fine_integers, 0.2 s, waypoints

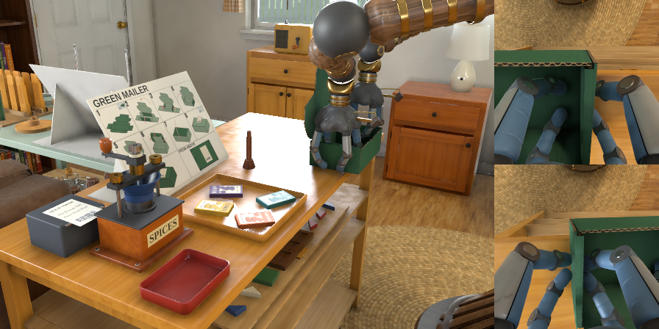R 582 -157 42, 0 14 -99, 71 70 10, 20, tips 0 -22 173, 16 2 169, 1 17 168, -19 -5 170. L 589 59 21, 0 -2 -100, -71 71 -2, 51, tips 0 35 179, 35 0 179, 1 -36 179, -35 0 179. Base. Camera 165 1340 537, 46 -81 -37, -87 -50 0
58245,-15670,4242,-11772,-28503,-1998,1988,0,-2244,17272,1620,173,16856,116,1704,16821,-1855,-474,16981,58931,5940,2069,12033,-28977,331,5105,0,3508,17900,3470,14,17894,89,-3557,17917,-3488,25,17910,0,0,0

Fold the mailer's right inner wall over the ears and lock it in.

58291,-15532,7293,-11866,-28786,-1050,1746,0,-2139,17236,1429,258,16848,216,1507,16815,-1875,-471,16979,58726,6025,790,12027,-29005,-33,5355,0,3302,17862,4585,24,18369,-311,-3958,18116,-3100,-477,17773,-10,-5,-1
